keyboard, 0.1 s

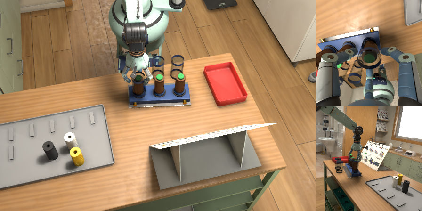R -70 1125 913, 0 100 0, -79 0 61, 64, tips 0 -40 146, 35 20 147, -35 20 146. Base. Camera 1276, 1 83 56, 100 -1 0

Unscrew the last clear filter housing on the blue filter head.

> e12
